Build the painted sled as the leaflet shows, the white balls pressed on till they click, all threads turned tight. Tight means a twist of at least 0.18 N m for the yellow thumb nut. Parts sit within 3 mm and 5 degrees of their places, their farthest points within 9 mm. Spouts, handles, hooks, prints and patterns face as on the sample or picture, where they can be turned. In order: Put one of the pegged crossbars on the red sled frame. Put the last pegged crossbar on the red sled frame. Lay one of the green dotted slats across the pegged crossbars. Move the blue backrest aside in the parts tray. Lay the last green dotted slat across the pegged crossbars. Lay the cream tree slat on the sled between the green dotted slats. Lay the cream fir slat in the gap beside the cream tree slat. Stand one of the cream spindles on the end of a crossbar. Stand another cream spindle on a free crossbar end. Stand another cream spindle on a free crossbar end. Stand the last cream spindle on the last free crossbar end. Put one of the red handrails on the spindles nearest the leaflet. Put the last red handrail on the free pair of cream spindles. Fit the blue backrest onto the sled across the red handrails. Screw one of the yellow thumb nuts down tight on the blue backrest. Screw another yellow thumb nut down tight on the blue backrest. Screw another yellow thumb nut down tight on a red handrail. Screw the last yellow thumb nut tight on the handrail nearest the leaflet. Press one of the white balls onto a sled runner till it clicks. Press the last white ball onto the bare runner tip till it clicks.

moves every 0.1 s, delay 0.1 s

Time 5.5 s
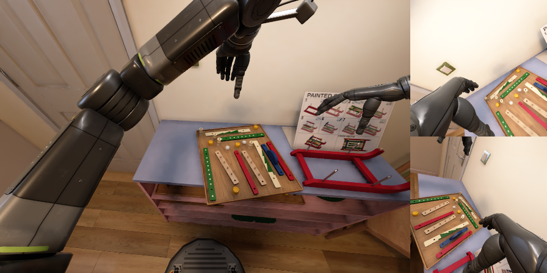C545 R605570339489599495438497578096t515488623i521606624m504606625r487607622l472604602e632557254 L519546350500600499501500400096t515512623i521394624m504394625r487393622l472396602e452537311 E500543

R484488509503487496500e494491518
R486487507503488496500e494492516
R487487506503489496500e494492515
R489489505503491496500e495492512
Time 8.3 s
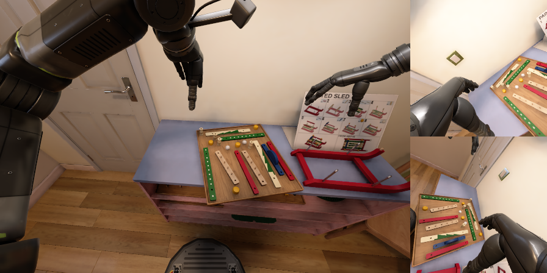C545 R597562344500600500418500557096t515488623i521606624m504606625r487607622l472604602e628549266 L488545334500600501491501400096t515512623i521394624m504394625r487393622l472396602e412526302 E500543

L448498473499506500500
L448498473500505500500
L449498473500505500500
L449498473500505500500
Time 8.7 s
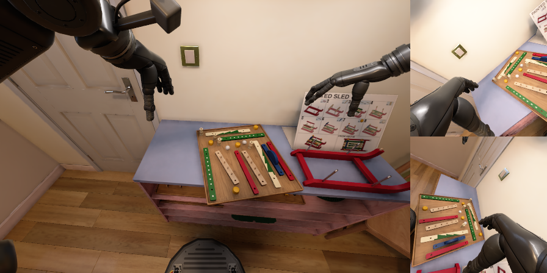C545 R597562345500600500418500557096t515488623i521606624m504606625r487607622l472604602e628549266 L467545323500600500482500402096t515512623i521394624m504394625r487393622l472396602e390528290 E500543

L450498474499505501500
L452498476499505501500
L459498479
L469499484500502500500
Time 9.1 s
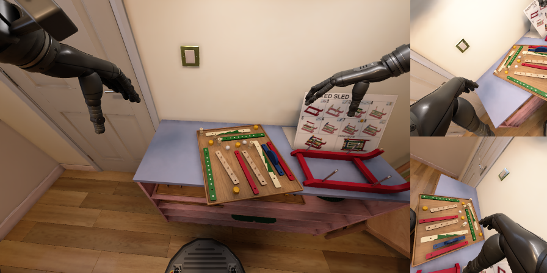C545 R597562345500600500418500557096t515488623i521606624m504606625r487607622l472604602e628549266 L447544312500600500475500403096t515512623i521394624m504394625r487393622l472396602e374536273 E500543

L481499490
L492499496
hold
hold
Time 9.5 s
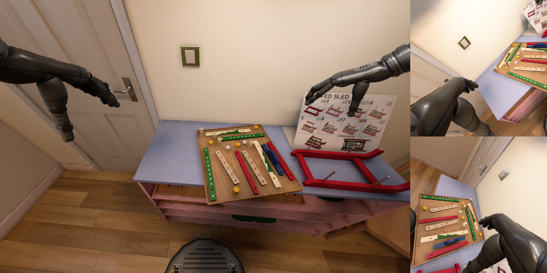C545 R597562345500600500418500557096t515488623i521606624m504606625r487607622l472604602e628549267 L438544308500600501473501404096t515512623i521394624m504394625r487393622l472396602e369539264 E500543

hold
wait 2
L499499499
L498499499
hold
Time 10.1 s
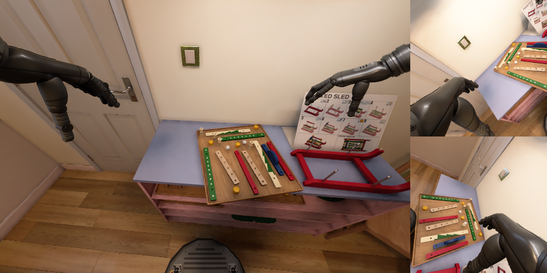C545 R597562345500600500418500557096t515488623i521606624m504606625r487607622l472604602e628549267 L438544308500600500474500404096t515512623i521394624m504394625r487393622l472396602e369539265 E500543

hold
hold
R499497499 L500497499500501500500
R499489499e497502505 L500490499e502496505
R499480499e495499509 L500481499e504491509
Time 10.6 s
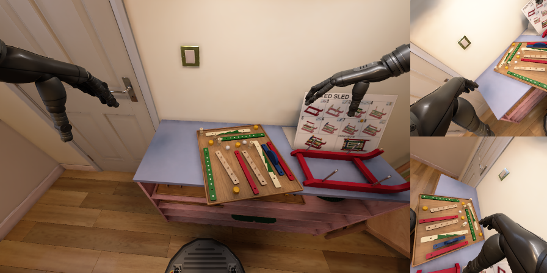C545 R597561345500600500418500557096t515488623i521606624m504606625r487607622l472604602e628549267 L438544308500600500473500404096t515512623i521394624m504394625r487393622l472396602e369539264 E500543

R500474499e493496511 L499474499e506487512
R500475500500500500500e492493511 L499475499e507487512
R500475500e493490509 L499475500e506484510
R499478500e494488507 L500478500e504484506
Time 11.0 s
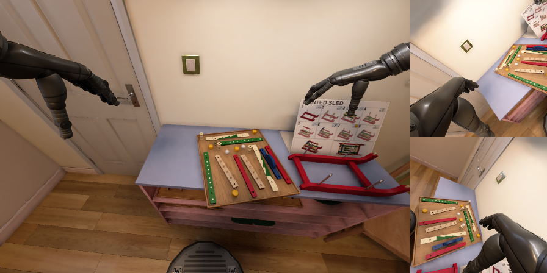C544 R597560347500600500418500557096t515488623i521606624m504606625r487607622l472604602e625555273 L438542310500600500473500404096t515512623i521394624m504394625r487393622l472396602e371543271 E500543

R499482500e494491507 L500482500e504486506
R499487500e494494506 L499487500e502490504
Re495499505 Le501496503
hold
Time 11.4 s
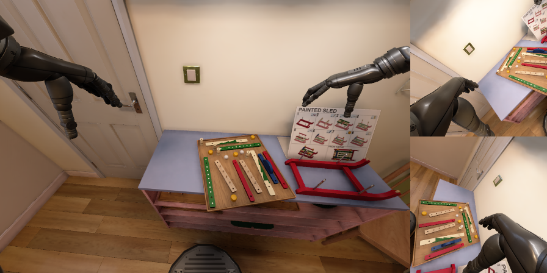C543 R597562349500600500418500557096t515488623i521606624m504606625r487607622l472604602e622561278 L438544312500600500473500404096t515512623i521394624m504394625r487393622l472396602e372546275 E500543

hold
R500498499
hold
hold
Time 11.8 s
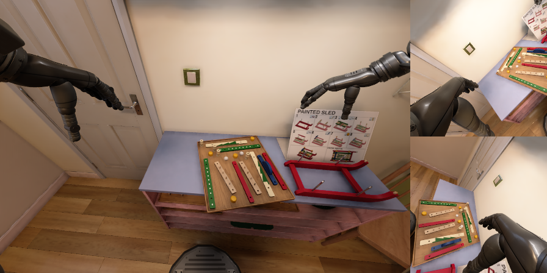C543 R597563349500600500418500557096t515488623i521606624m504606625r487607622l472604602e622562279 L438545312500600500473500404096t515512623i521394624m504394625r487393622l472396602e372548276 E500543

B501497497
B503491490
B506481480
B508471469
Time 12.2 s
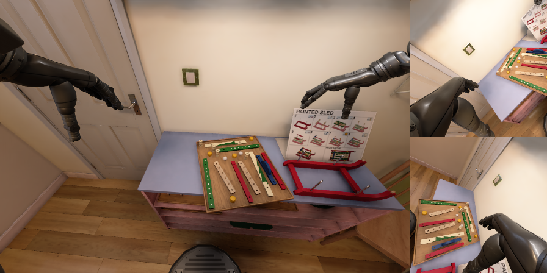C543 R597563349500600500418500557096t515488623i521606624m504606625r487607622l472604602e623562279 L438545312500600500473500404096t515512623i521394624m504394625r487393622l472396602e374548276 E500543

B511462460
B513455452
B514448445
B514444441
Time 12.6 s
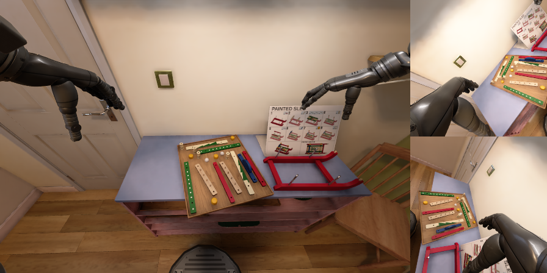C543 R598563349500600500418500557096t515488623i521606624m504606625r487607622l472604602e623562279 L439545312500600500473500404096t515512623i521394624m504394625r487393622l472396602e374547276 E500543

B515441438
B516440436
B516440436
B515441437
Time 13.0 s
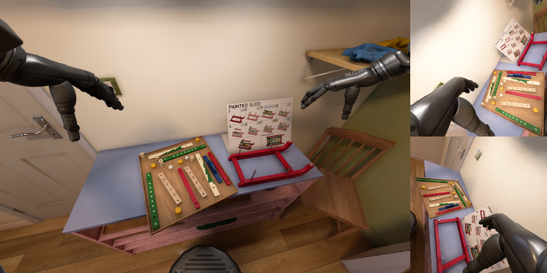C543 R597563349500600500418500557096t515488623i521606624m504606625r487607622l472604602e622562278 L438545312500600500473500404096t515512623i521394624m504394625r487393622l472396602e373548275 E500543

B514443440
B513448445
B512455452
B511462459
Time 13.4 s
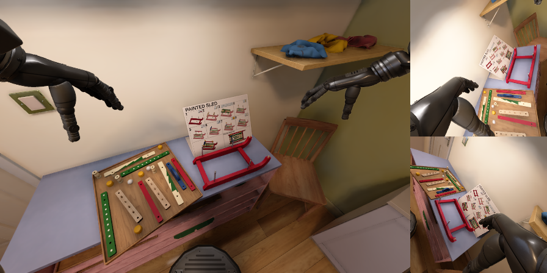C543 R597563349500600500418500557096t515488623i521606624m504606625r487607622l472604602e621562278 L438545312500600500473500404096t515512623i521394624m504394625r487393622l472396602e372548275 E500543

B509469467
B506479477
B504489487
B503494496
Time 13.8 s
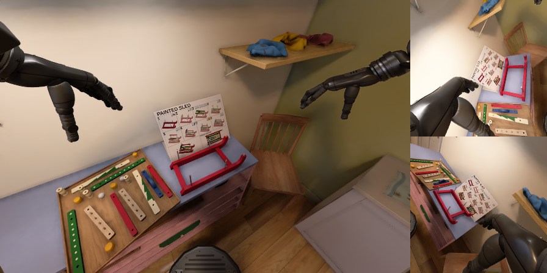C543 R596563349500600500418500557096t515488623i521606624m504606625r487607622l472604602e620562278 L437545312500600500473500404096t515512623i521394624m504394625r487393622l472396602e371548274 E500543

B508489500
B517477501
B526465500
B531457500
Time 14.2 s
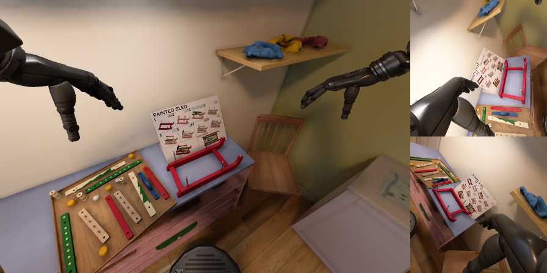C543 R597561349501600501418500557096t515488623i521606624m504606625r487607622l472604602e625562281 L438545312501600501473501404096t515512623i521394624m504394625r487393622l472396602e376548278 E500543

L510499506499500501500 B532454500
B529458500
L494499496 B524466500
B516478500
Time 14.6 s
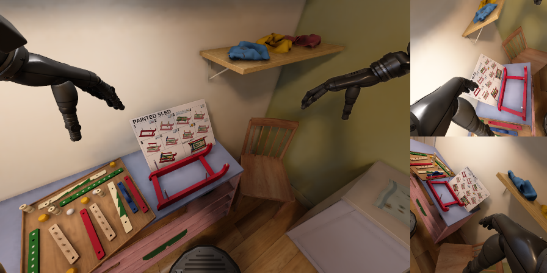C543 R597564349499600500418500557096t515488623i521606624m504606625r487607622l472604602e620562277 L438545312499600499473499404096t515512623i521394624m504394625r487393622l472396602e371547274 E500543

B506491500
hold
hold
hold
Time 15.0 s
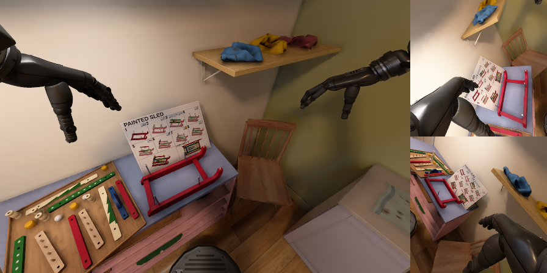C543 R596563348500600500418500557096t515488623i521606624m504606625r487607622l472604602e621562278 L437545311500600500473500404096t515512623i521394624m504394625r487393622l472396602e371548273 E500543

hold
hold
hold
hold
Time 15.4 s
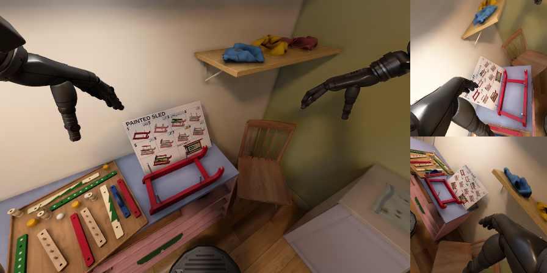C543 R597563349500600500418500557096t515488623i521606624m504606625r487607622l472604602e622562279 L438545312500600500473500404096t515512623i521394624m504394625r487393622l472396602e373548276 E500543

hold
hold
hold
hold
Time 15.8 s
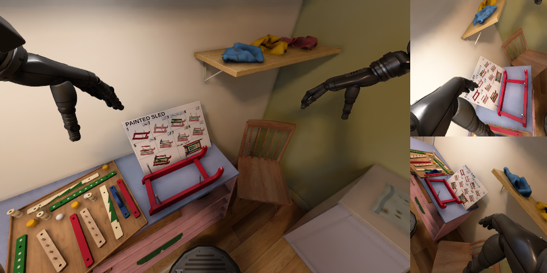C543 R597563349500600500418500557096t515488623i521606624m504606625r487607622l472604602e622562279 L438545312500600500473500404096t515512623i521394624m504394625r487393622l472396602e373548276 E500543

Li501500500r500508501l500501501
Li502500500m501500500r500538496l502520507
Lm502500500r502563471l505552499
Li502500500r502555450l507563472
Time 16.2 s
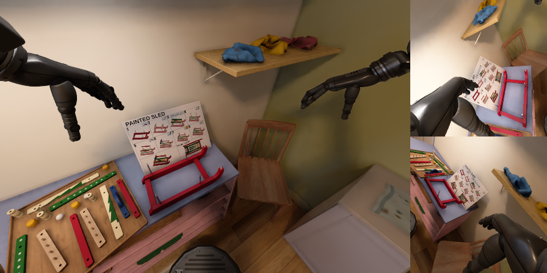C543 R597563349500600500418500557096t515488623i521606624m504606625r487607622l472604602e622562279 L438545312500600500473500404096t515512623i522395624m504394625r487405623l472400605e373548276 E500543

Lr502528451l505543452
Lr501506472
Ll500500481
Lr500499497
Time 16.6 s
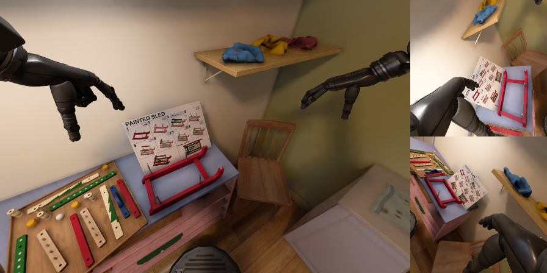C543 R597563349500600500418500557096t515488623i521606624m504606625r487607622l472604602e622562279 L438545312500600500473500404096t515512623i524395624m506394625r489460570l478462565e373548276 E500543

Lr500500498l501500498 E509502
E533506
Lr500500499 E565511
E594515
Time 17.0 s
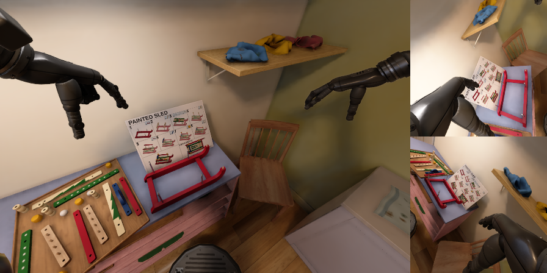C544 R602563345500600500420500560096t515488623i521606624m504606625r487607622l472604602e624562274 L442545315500600500469500405096t515512623i524395624m506394625r490460567l479461560e375547281 E502543

E608518
E601517
E574512
hold
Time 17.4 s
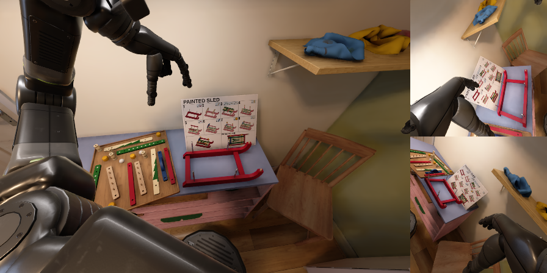C548 R640561294500600500451500587096t515488623i521606624m504606625r487607622l472604602e631561220 L481544331500600500433500426096t515512623i524395624m506394625r490460566l479461560e406546327 E526547

hold
hold
hold
hold
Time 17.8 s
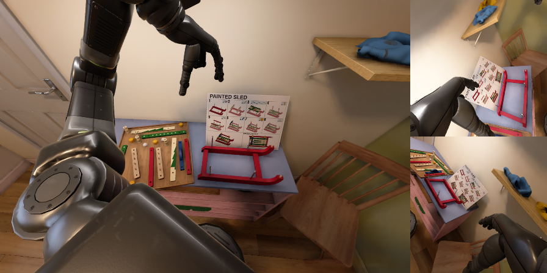C549 R648561273500600500464500593096t515488623i521606624m504606625r487607622l472604602e628560201 L496543333500600500423500436096t515512623i524395624m506394625r490460566l479461560e421546340 E534549

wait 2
L492507503t500495501i500509501m500506500e484503493
L483517507500501500500t500489501i500514501m500511500e465507483
L472528511500502500500t500489501i500514500m500512500e448512471
L464536515500503500500t500487500i500511500m500512500e438515458
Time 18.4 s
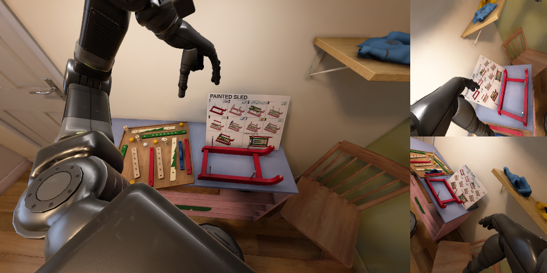C549 R648561273500600500464500593096t515488623i521606624m504606625r487607622l472604602e628560201 L493547334500600500423500436091t515507624i524403626m506399625r490460566l479461560e414547337 E534549

L458543518500503499500t500488500i500512500m500512500e429506439
L455547519500504499500t500487500i500513500m500512500e433492425
L455547518500504500500t500487500i500512500m500512500e445479422
L454548517500504500500t500488500i500511500m500512500
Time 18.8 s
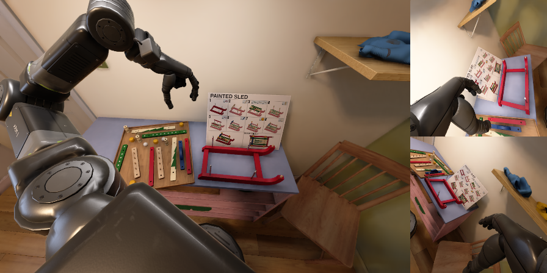C549 R648560273500600500464500593096t515488623i521606624m504606625r487607622l472604602e629560201 L477564341500600499420500440061t515492624i524419625m506414625r490460566l479461560e389549313 E534549

L455548515501504500500t500490500i500505500m500511500
L455548513501504499500t500493500i500504500m500505500
L454549510500505500500t500498500m500504500
L453549508500505500500t500501500i500501500m500501500
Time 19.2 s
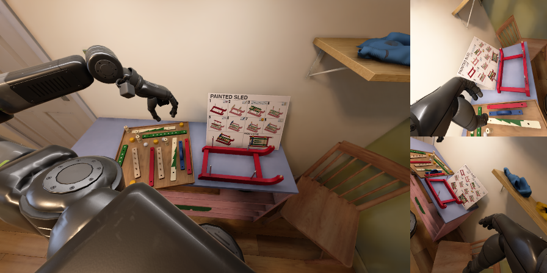C549 R648561273500600500464500593096t515488623i521606624m504606625r487607622l472604602e629560201 L458585348500600499416500445037t515479624i524428625m506427625r490460566l479461560e377540288 E534549

L453549505501505500500t500495499i500504499m500505499r500500499l500500499
L453549501501505500500t500498500i500501500m501501500r501500500e495506479
L454549497501505501500t500495499i500502499m500502499e496512484
L453550494500505501500t500501500i500498500m500499500
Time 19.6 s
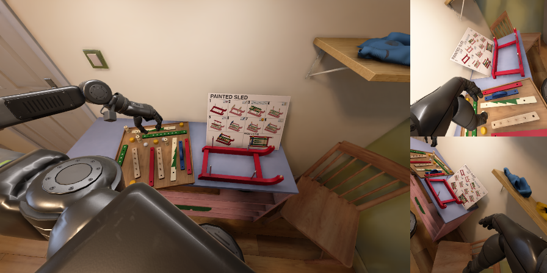C549 R648561273500600500464500593096t515488623i521606624m504606625r487607622l472604602e629560201 L439605349501600500413500451030t515476624i524431625m506431625r490460566l479461559e375540277 E534549

L453549492500504500500r499500500
L454549491500504500500i500498501r499500500
L457547491500504501500
L460545492500504501500
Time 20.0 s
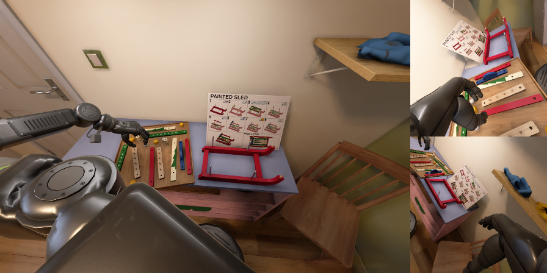C549 R648561273500600500464500593096t515488623i521606624m504606625r487607622l472604602e629560201 L419626346501600500410501456032t515477624i524430625m506430625r490460566l479461559e373547272 E534549

L470538494
L480530496500502501500
L490520498
L497512500
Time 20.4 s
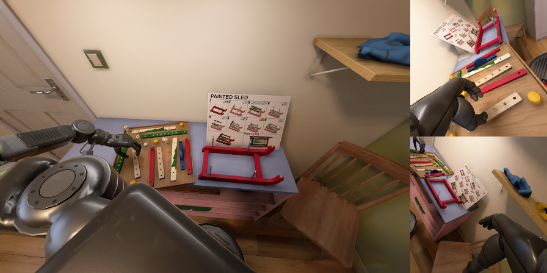C549 R648561273500600500464500593096t515488623i521606624m504606625r487607622l472604602e629560201 L406643343501600500409500459033t515477624i524429626m506430625r490460566l479461559e373554272 E534549

L501506500
hold
L501500500
hold
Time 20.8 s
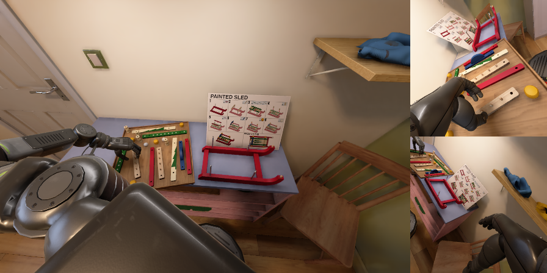C549 R648561273500600500464500593096t515488623i521606624m504606625r487607622l472604602e629560201 L405647343500600500408500460033t515477624i524429626m506430625r490460566l479461559e373556273 E534549

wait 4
L503499501
hold
hold
hold
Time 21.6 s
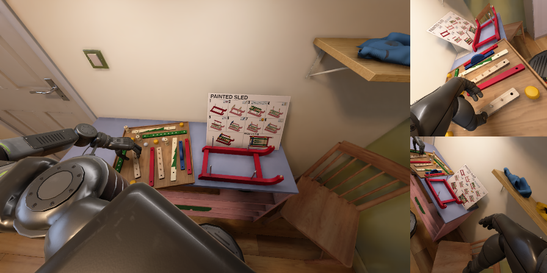C549 R648561273500600500464500593096t515488623i521606624m504606625r487607622l472604602e629560201 L405647343500600500408500460033t515477624i524429626m506430625r490460566l479461559e373556274 E534549

L500505501
L500511502
L500515502
L500515501
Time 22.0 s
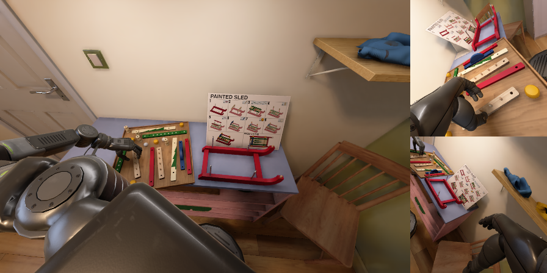C549 R648561273500600500464500593096t515488623i521606624m504606625r487607622l472604602e629560201 L405649344500600500408500460033t515477624i524429626m506430625r490460566l479461559e373557275 E534549

L501514500
L501513500
L501511500
L501509501
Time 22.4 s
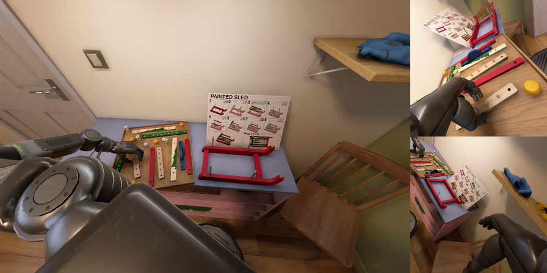C549 R648561273500600500464500593096t515488623i521606624m504606625r487607622l472604602e629560201 L405655344500600500408500460033t515477624i524429626m506430625r490460566l479461559e374560277 E534549

hold
L500501500
hold
hold
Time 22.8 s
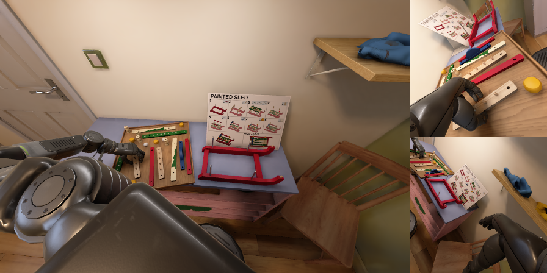C549 R648561273500600500464500593096t515488623i521606624m504606625r487607622l472604602e629560201 L405658344500600500408500460033t515477624i524429626m506430625r490460566l479461559e374562278 E534549

hold
Lt500496501i500506500m500504501
L501500500
Lt500496500i500506500m500505500
L501499501t500494500i500506500m500506500
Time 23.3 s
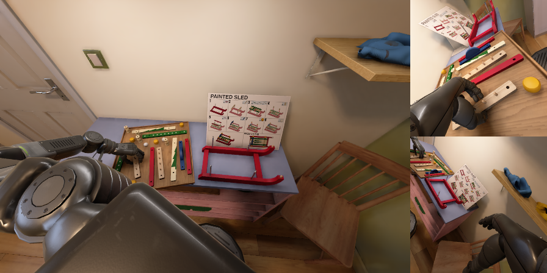C549 R648561273500600500464500593096t515488623i521606624m504606625r487607622l472604602e629560201 L405658344500600500408500460027t515475625i524433626m506433626r490460566l479461559e374562278 E534549

L501498501t500499500i500504500m500506500
Li500502500m500501500
Lt500493498i499503499m500502498
Lt501486496i499505498m500503497r500500497l500499498
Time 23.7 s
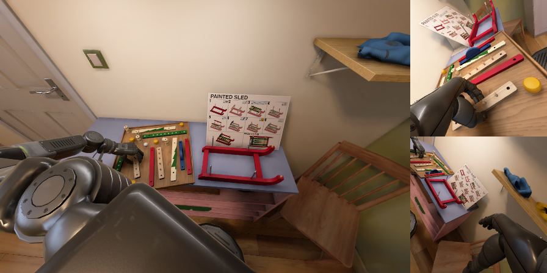C549 R648561273500600500464500593096t515488623i521606624m504606625r487607622l472604602e629560201 L405658344500600500408500460023t515475625i524437626m506437626r490460566l479461559e374562278 E534549

Lt502483495i499507497m500506497l501500497
Lr500500497l501499497
L500500500i499509497m500508497r500500497l501499498
Lr500500497l501499498
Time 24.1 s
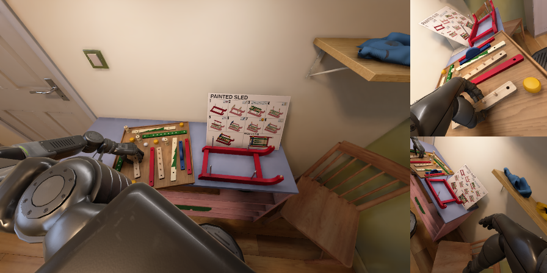C549 R648561273500600500464500593096t515488623i521606624m504606625r487607622l472604602e629560201 L405658344500600500408500460021t515472624i524436625m506436625r490460563l479461557e374562278 E534549

L501500500l500500498
Li498509498m499507498r500500497l500500498
hold
Lr500499497l500499498
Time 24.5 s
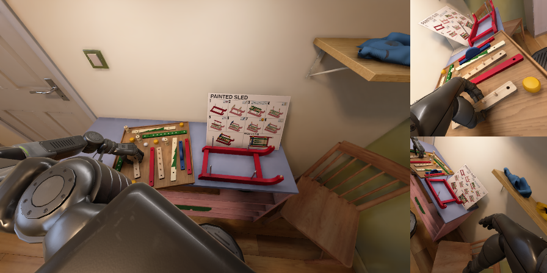C549 R648561273500600500464500593096t515488623i521606624m504606625r487607622l472604602e629560201 L405658344500600500408500460021t515472624i524437626m506436625r490460560l479460554e374562278 E534549

L501498500
L504490500
L509480500500501500500r500499499l500499498
L522474500500503500500
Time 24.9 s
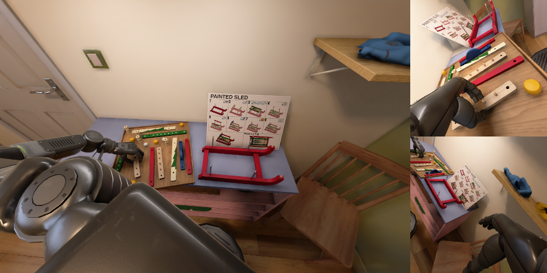C549 R648561273500600500464500593096t515488623i521606624m504606625r487607622l472604602e629560201 L406655344500600500408500460021t515472624i524437626m506436625r490459557l478459552e374561277 E534549

L535472500500504500500
L544474500500506500500t501485496r500499499
L549478499500507500500
L551481499500507500500
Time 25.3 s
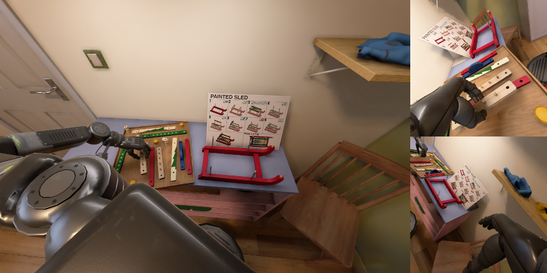C549 R648561273500600500464500593096t515488623i521606624m504606625r487607622l472604602e629560201 L421645343500600500406500467021t515472624i524437626m506436625r490458556l478458551e374554279 E534549

L552482499500507500500
L551483499500507500500
L551483499500508499500
L551483499500508499500
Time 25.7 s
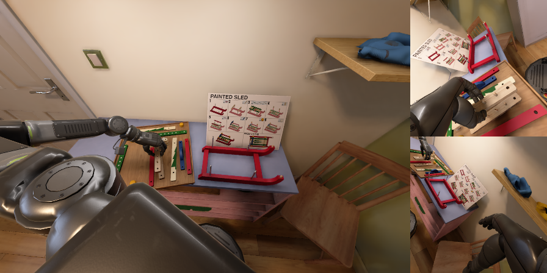C549 R648561273500600500464500593096t515488623i521606624m504606625r487607622l472604602e629560201 L442638343499600500403499476021t515472624i524437626m506436625r490458556l478458550e376550288 E534549

L552483499500508500500
L552483499500508500500
L551483499500508499500
L552483498500508499500
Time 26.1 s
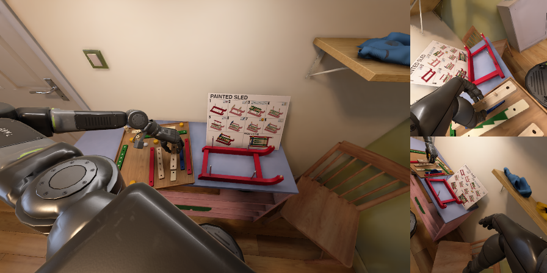C549 R648561273500600500464500593096t515488623i521606624m504606625r487607622l472604602e629560201 L463631343500600500401500488021t515472624i524437626m506436625r490458556l478458550e381551300 E534549

L551484499500508500500
L551484499500508500500
L551484499500507500500
L551484498500506499500
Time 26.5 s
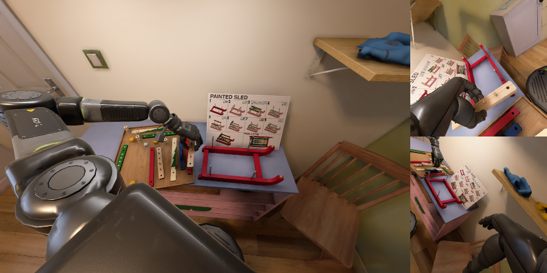C549 R648561273500600500464500593096t515488623i521606624m504606625r487607622l472604602e629560201 L485625342500600500400500500021t515472624i524437626m506436625r490458556l478458550e390554316 E534549

L549486498500506499500e535502534
L541492498
L530498499501503500500
L515505499
